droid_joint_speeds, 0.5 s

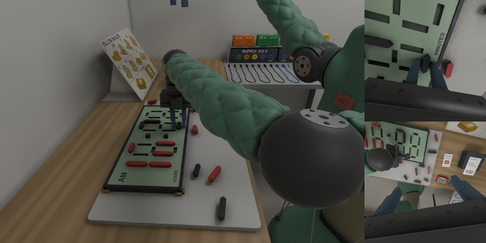R joints -4 126 31 110 -47 98 -146, 556 -419 408, 0 0 -100, 0 -100 0, 110. L joints 98 4 -92 98 97 -88 -20, 622 -259 41, 0 0 -100, -92 40 0, 24. Torso joints 465. Camera 832 403 450, -28 -82 -50, -94 33 -3

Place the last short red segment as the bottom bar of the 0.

[0.00, 0.00, 0.00, 0.00, 0.00, 0.00, 0.00, 0.00, 0.06, 0.04, 0.03, 0.11, 0.07, -0.02, 0.21, 0.78, -0.001]
